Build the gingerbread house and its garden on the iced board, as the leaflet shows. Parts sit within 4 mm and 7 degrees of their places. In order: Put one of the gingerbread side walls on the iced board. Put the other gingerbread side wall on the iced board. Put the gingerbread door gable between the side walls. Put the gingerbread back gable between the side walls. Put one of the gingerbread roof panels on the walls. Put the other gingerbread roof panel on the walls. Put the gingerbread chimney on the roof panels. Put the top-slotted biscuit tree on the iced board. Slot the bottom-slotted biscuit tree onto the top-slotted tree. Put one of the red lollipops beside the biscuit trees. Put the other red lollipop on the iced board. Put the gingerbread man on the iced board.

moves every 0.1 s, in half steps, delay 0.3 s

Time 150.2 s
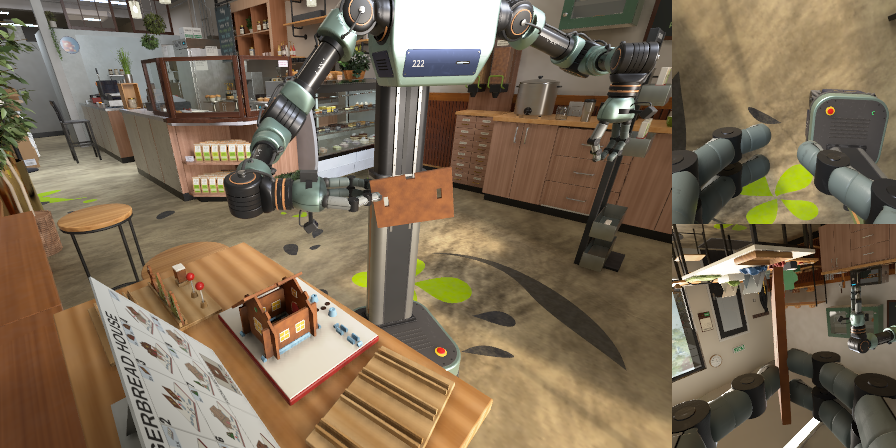C525 R515553395600501496504489599000t500491645i512508646m488508646e463526473 L679554473500600500404500473018t500518646i512483647m488483646e699493550

R482530503511536484500
R484528506511536484500
R484528506508536486500
R484526506508536486500
R484526506508536486500
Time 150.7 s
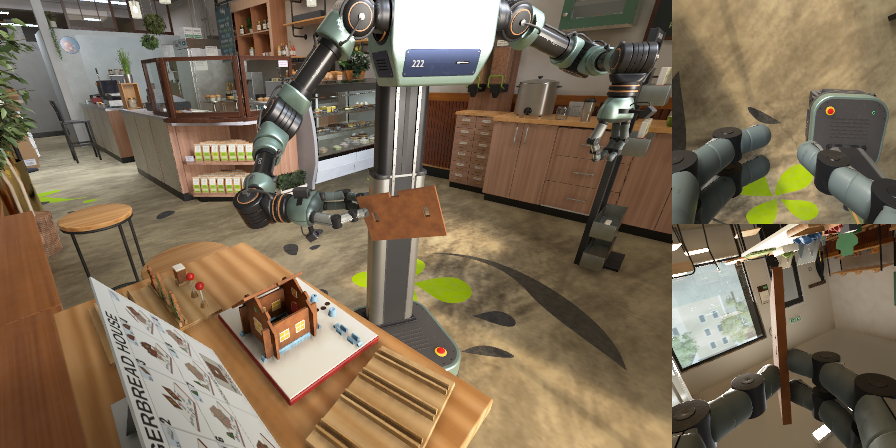C525 R510561395593490464533478592000t500491645i512508646m488508646e461528487 L679554473500600500404500473018t500518646i512483647m488483646e699493550

R484528506508536486500
R484526504508536486500
R486526504511536484500t500519490m500484492
R486526504508536486500
R486526506508534486500
